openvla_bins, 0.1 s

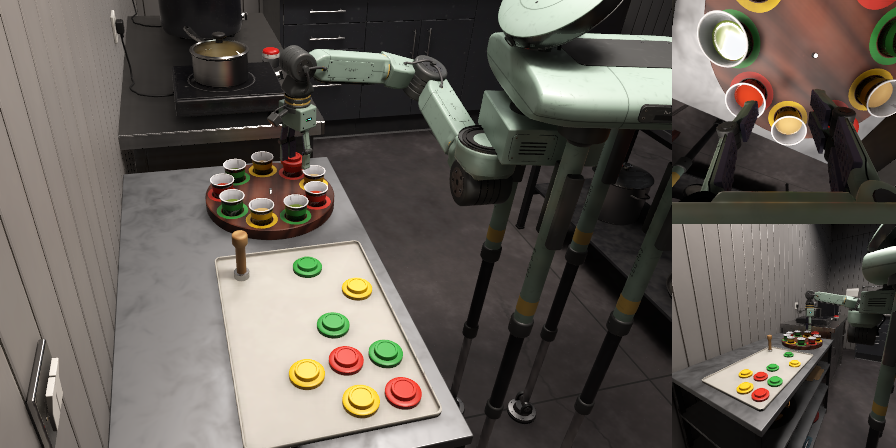R -100 -170 1490, -5 82 57, -69 -44 57, 57. Base. Camera 1657, 5 -82 -57

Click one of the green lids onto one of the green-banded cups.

131 142 114 128 127 127 122 128 128 128
